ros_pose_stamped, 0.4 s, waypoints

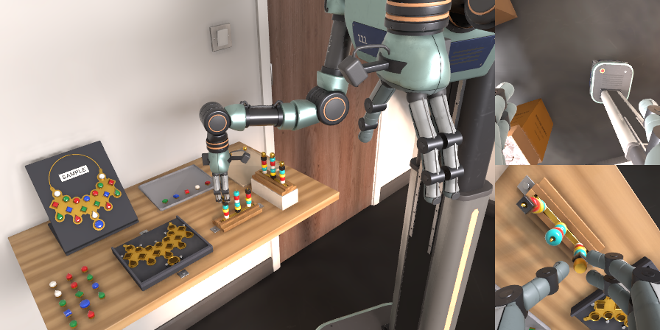R 457 -213 101, 0 0 -100, 30 95 0, 17, tips 0 -17 146, 12 17 147, -12 16 146. L 349 385 495, 0 0 -100, 0 -100 0, 126, tips 0 75 145, 12 -74 147, -12 -74 147. Base. Camera 630 745 739, -22 -84 -49, -95 29 -8
right_pose: {position: {x: 0.4570, y: -0.2125, z: 0.1008}, orientation: {x: 0.152, y: 0.988, z: -0.001, w: 0.001}}
right_gripper: {position: 0.0171}
right_thumb: {thumb_x: 0.0000, thumb_y: -0.0174, thumb_z: 0.1458}
right_index: {index_x: 0.0115, index_y: 0.0171, index_z: 0.1469}
right_middle: {middle_x: -0.0115, middle_y: 0.0164, middle_z: 0.1464}
left_pose: {position: {x: 0.3492, y: 0.3847, z: 0.4953}, orientation: {x: 1.000, y: 0.000, z: -0.001, w: 0.000}}
left_gripper: {position: 0.1261}
left_thumb: {thumb_x: 0.0000, thumb_y: 0.0751, thumb_z: 0.1454}
left_index: {index_x: 0.0115, index_y: -0.0741, index_z: 0.1465}
left_middle: {middle_x: -0.0115, middle_y: -0.0741, middle_z: 0.1465}
base: {forward: 0.0000, left: 0.0000, turn_left: 0.000}

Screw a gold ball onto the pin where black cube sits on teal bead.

right_pose: {position: {x: 0.4602, y: -0.2121, z: 0.1004}, orientation: {x: -0.309, y: 0.951, z: -0.001, w: 0.000}}
right_gripper: {position: 0.0174}
right_thumb: {thumb_x: 0.0000, thumb_y: -0.0175, thumb_z: 0.1458}
right_index: {index_x: 0.0115, index_y: 0.0175, index_z: 0.1468}
right_middle: {middle_x: -0.0115, middle_y: 0.0166, middle_z: 0.1464}
left_pose: {position: {x: 0.3493, y: 0.3848, z: 0.4953}, orientation: {x: 1.000, y: 0.000, z: -0.001, w: 0.000}}
base: {forward: 0.0001, left: 0.0000, turn_left: 0.000}
